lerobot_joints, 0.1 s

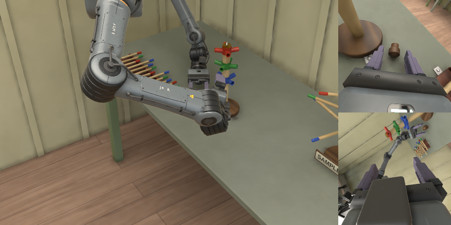R joints -35 72 7 105 -47 57 126, 309 -307 332, 11 98 -18, -33 -14 -93, 94. L joints 31 43 -93 76 -17 31 -164, 291 106 32, -5 -87 -50, -100 6 0, 54. Torso joints 538. Base. Camera 167 -1527 1156, 0 80 -59, 100 -2 -3
{"right_j1.pos": -35.1, "right_j2.pos": 72.4, "right_j3.pos": 7.0, "right_j4.pos": 105.1, "right_j5.pos": -46.5, "right_j6.pos": 56.8, "right_j7.pos": 125.9, "right_grip.pos": 100, "left_j1.pos": 30.5, "left_j2.pos": 42.9, "left_j3.pos": -92.7, "left_j4.pos": 76.0, "left_j5.pos": -17.1, "left_j6.pos": 30.6, "left_j7.pos": -164.1, "left_grip.pos": 57, "t1.pos": 538.0, "forward.pos": 0.0, "left.pos": 0.0, "turn_left.pos": 0.0}

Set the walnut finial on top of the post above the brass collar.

{"right_j1.pos": -35.1, "right_j2.pos": 72.4, "right_j3.pos": 6.9, "right_j4.pos": 105.1, "right_j5.pos": -46.5, "right_j6.pos": 56.8, "right_j7.pos": 125.8, "right_grip.pos": 100, "left_j1.pos": 30.1, "left_j2.pos": 40.6, "left_j3.pos": -93.0, "left_j4.pos": 74.2, "left_j5.pos": -16.4, "left_j6.pos": 30.1, "left_j7.pos": -163.9, "left_grip.pos": 57, "t1.pos": 538.3, "forward.pos": 0.1, "left.pos": 0.0, "turn_left.pos": 0.0}
